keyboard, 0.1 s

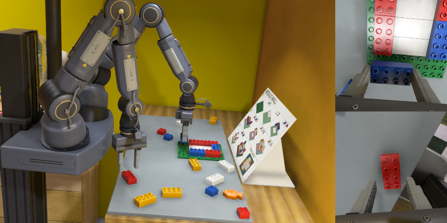R -95 607 1185, 0 100 0, -88 0 -47, 48. L 113 599 1484, 0 100 0, -3 0 -100, 63. Base. Camera 666, 2 32 95, 100 -7 0

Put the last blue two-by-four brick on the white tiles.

L> d1 f3 x13
